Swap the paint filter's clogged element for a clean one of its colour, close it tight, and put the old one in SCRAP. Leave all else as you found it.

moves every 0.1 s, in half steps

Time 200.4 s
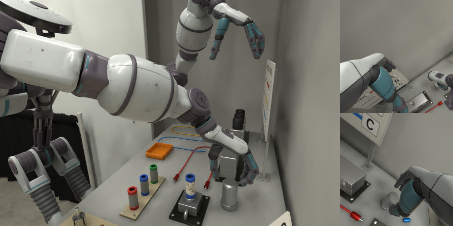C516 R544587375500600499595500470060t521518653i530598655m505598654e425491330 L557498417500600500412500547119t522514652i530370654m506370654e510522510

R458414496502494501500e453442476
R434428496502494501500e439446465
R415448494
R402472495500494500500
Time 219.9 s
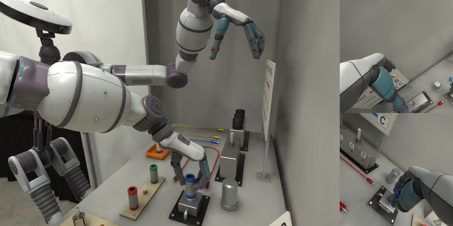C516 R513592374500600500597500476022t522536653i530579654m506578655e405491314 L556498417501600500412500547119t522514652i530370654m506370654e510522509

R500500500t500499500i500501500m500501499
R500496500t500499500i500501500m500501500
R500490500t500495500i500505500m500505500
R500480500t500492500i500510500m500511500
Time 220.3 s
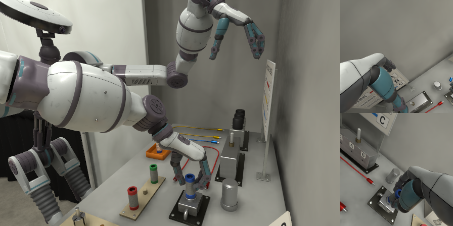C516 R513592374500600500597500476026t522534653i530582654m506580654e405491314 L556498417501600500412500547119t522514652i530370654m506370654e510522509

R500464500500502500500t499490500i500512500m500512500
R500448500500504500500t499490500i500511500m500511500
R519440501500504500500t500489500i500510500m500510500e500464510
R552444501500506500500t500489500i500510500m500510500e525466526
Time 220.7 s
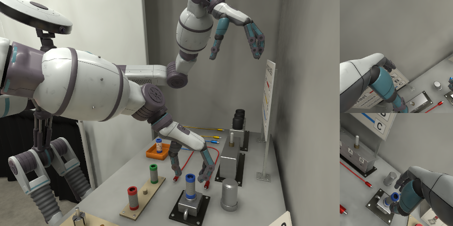C516 R514583374500600500597500474054t521522653i530596654m506595654e403486314 L556498417501600500412500547119t522514652i530370654m506370654e510522509

R583460502500506500500t500489500i500511500m500511500e552480541
R602482503502506501500t500489500i500511500m500511500
R605494503500506500500t500490500i500510500m500510500
R594498500498506499500i500505500m500506500
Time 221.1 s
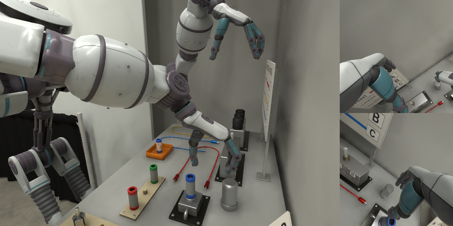C516 R532577375499600501595501470082t521508653i530610654m506609655e415485323 L557498417501600500412500547119t522514652i530370654m506370654e510522509

R574502500498506499500i500501500
R554500500500506497500
R534500501
R516502499
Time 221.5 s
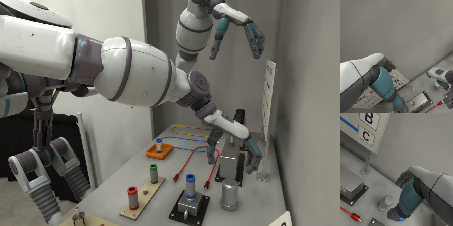C516 R544577375499600500594501466087t521505653i530612654m506612655e423488330 L556498417501600500412500547119t522514652i530370654m506370654e510522509

hold
hold
hold
hold
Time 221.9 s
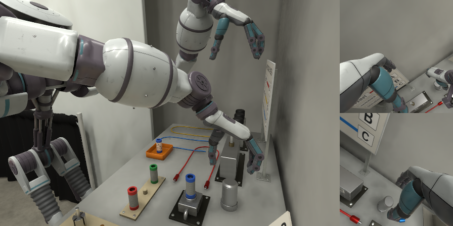C516 R545578375500600500594500466087t521505653i530612654m506612655e423488330 L556498417501600500412500547119t522514652i530370654m506370654e510522509

hold
hold
R500498500
hold
hold
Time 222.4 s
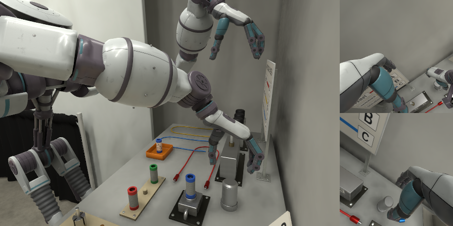C516 R545577375500600500594500466087t521505653i530612654m506612655e423488330 L556498417501600500412500547119t522514652i530370654m506370654e510522509

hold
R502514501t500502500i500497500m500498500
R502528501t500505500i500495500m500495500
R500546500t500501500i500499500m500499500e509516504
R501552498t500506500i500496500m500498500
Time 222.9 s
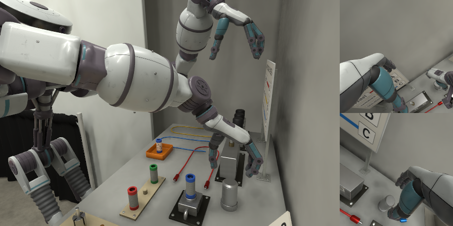C516 R545582375500600500594500466080t521507653i530608654m506608655e424490330 L556498417501600500412500547119t522514652i530370654m506370654e510522509

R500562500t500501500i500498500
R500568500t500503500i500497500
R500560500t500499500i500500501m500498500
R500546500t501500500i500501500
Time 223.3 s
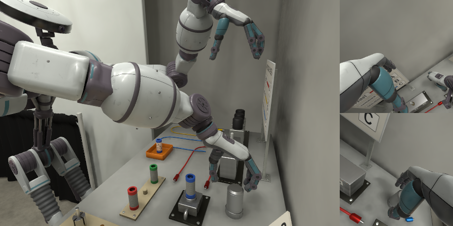C516 R545594375500600500594500466076t521510653i530606655m506607655e426496331 L556498417501600500412500547119t522514652i530370654m506370654e510522510

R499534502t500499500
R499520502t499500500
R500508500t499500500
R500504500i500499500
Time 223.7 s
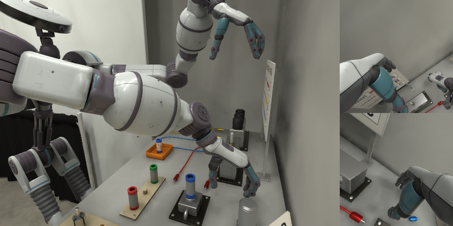C516 R545599375500600500594500466077t521510653i530607654m506606655e427499331 L556498417501600500412500547119t522514652i530370654m506370654e510522510

hold
hold
hold
R500486500t500497500i500504500m500503500
R500470500t500496500m500504500
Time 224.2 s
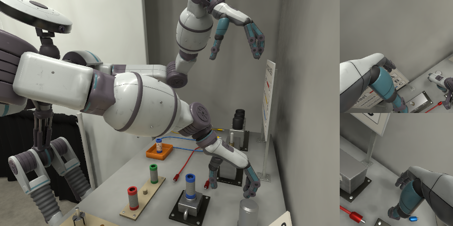C516 R545599375500600500594500466077t521509653i530607654m506607655e427499331 L556498417501600500412500547119t522514652i530370654m506370654e510522510

R500450500
R500438500
R504424491e487456498
R508422476e488456499
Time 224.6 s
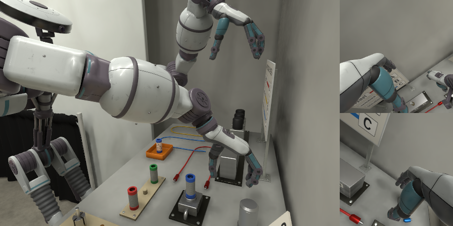C516 R545587375500600500594500466084t521506653i530610654m506610655e425493330 L556498417501600500412500547119t522514652i530370654m506370654e510522510

R517438450
R523462428
R528482419
R526492427
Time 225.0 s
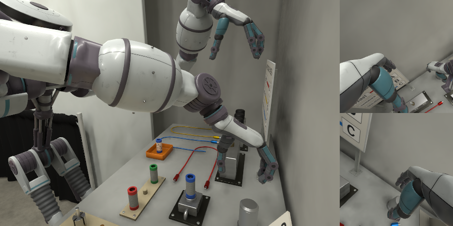C516 R550578363500600500594500466084t521506653i530610654m506610655e422490328 L556498417501600500412500547119t522514652i530370654m506370654e510522509

R519498447
R513500462
R507498480
hold
